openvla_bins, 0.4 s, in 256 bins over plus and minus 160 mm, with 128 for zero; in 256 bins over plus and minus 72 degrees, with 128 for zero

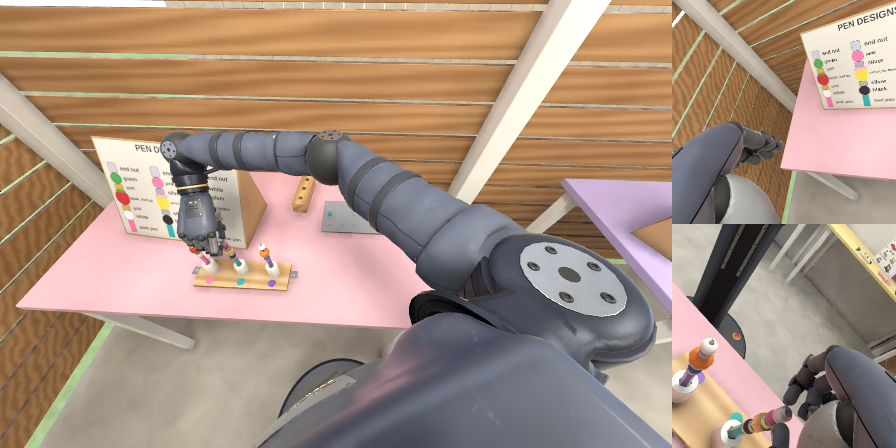R -277 51 545, -1 63 78, 20 76 -61, 8, tips 18 30 107, 18 64 108, 6 44 74, -10 40 66, -22 39 59. L -514 67 172, 0 62 79, 56 65 -51, 96, tips 15 12 123, 21 -106 124, 4 -106 125, -13 -107 122, -28 -104 102. Base. Head -34 52. Camera 618, 0 -62 -79

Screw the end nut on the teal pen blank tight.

128 129 127 127 107 100 22 128 128 128 128 128 128 128 128 128 128 128 128 128 128 128 128 128 128 128 128 128 255 128 128 128 128 128 128 128 128 128 128 128 128 128 128 128 128 128 128 128 128
